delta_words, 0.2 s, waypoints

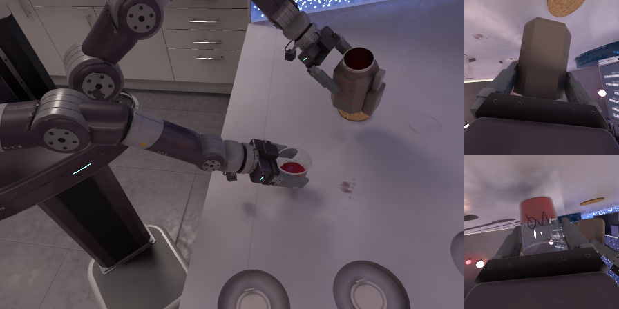R 116 601 458, 87 47 14, -15 -1 99, 77. L 261 499 676, 72 59 -37, 62 -31 72, 92. Camera 683, -5 76 64, 100 6 0

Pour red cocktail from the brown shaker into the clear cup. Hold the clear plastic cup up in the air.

R right 2 down 12 near 3 tipaway 0 close 5 L right 20 down 6 away 27 tipnear 6 ccw 6 tipleft 3 close 10
